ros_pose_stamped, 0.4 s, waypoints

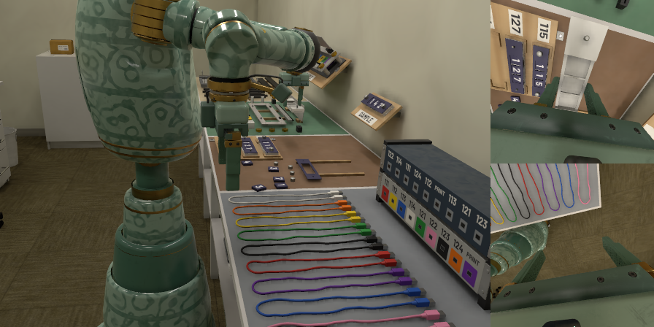R 159 -580 289, 0 0 -100, 0 -100 0, 110. L 535 430 173, 0 0 -100, 100 0 0, 48. Base. Camera 75 -1277 557, 15 93 -34, 99 -15 3
right_pose: {position: {x: 0.1594, y: -0.5800, z: 0.2890}, orientation: {x: -1.000, y: 0.001, z: -0.002, w: 0.000}}
right_gripper: {position: 0.1100}
left_pose: {position: {x: 0.5346, y: 0.4298, z: 0.1735}, orientation: {x: 0.708, y: 0.706, z: 0.000, w: 0.000}}
left_gripper: {position: 0.0477}
base: {forward: 0.0000, left: 0.0000, turn_left: 0.000}

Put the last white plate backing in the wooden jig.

right_pose: {position: {x: 0.1594, y: -0.5799, z: 0.2893}, orientation: {x: -1.000, y: 0.000, z: -0.002, w: 0.000}}
left_pose: {position: {x: 0.3920, y: 0.3950, z: 0.1160}, orientation: {x: 0.708, y: 0.706, z: -0.002, w: -0.011}}
left_gripper: {position: 0.0387}
